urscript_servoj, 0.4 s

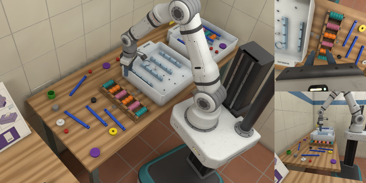R joints 70 26 117 1 37 -13, 218 -432 187, 0 1 -100, 84 54 1, 37. Torso joints 553. Base. Camera 796 485 1255, -38 -54 -75, -85 52 7
servoj([1.2229, 0.4589, 2.0428, 0.0091, 0.6525, -0.2338])
rq_move(168)
set_torso([0.553])
set_base([0.000, 0.000, 0.0000])

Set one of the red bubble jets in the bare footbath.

servoj([1.3441, 0.6471, 1.7766, 0.0053, 0.7250, -0.1905])
